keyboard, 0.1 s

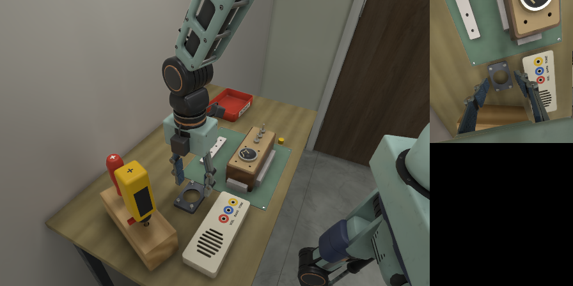R -41 472 420, 0 100 0, 89 -1 -46, 67. Camera 525, 1 64 77, 100 -2 0

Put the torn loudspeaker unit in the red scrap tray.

> d15 r13 w9
